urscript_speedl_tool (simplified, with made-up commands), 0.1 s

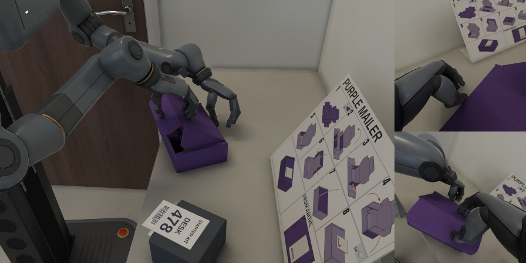R -73 473 741, -2 99 14, 95 -2 31, 50, tips 16 14 123, 27 80 125, 6 80 125, -16 80 121. L 64 565 817, 1 92 -40, -99 7 14, 20, tips 17 -29 124, 25 -65 125, 6 -65 125, -14 -66 121. Base. Camera 1394, -1 59 81, 100 2 0

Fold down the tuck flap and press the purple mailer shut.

right: speedl(in_tool([0.000, 0.020, 0.026, -0.29, -0.02, -0.06]), a=5)
right: rq_move(124)
right: set_thumb([0.000, 0.000, 0.000])
right: set_index([0.000, 0.000, 0.000])
right: set_middle([0.000, 0.000, 0.000])
right: set_ring([0.000, 0.000, 0.000])
left: speedl(in_tool([0.000, 0.000, 0.000, 0.00, 0.00, 0.00]), a=5)
left: rq_move(201)
left: set_thumb([0.000, 0.000, 0.000])
left: set_index([0.000, 0.000, 0.000])
left: set_middle([0.000, 0.000, 0.000])
left: set_ring([0.000, 0.000, 0.000])
set_base([0.000, 0.000, 0.00])
